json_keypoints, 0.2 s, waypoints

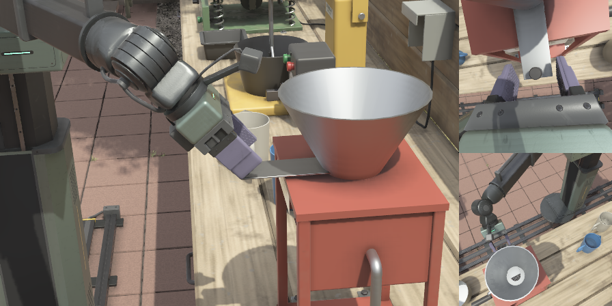R 735 547 1223, 0 65 -76, 100 1 0, 60. Camera 1665 489 1654, -91 4 -42, 6 100 -4
{"arm": {"points": [735.7, 469.1, 1313.5, 695.5, 547.1, 1222.6, 775.1, 547.6, 1222.6]}}

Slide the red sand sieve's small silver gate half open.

{"arm": {"points": [735.9, 436.4, 1313.5, 678.6, 514.4, 1222.6, 792.3, 515.0, 1222.5]}}
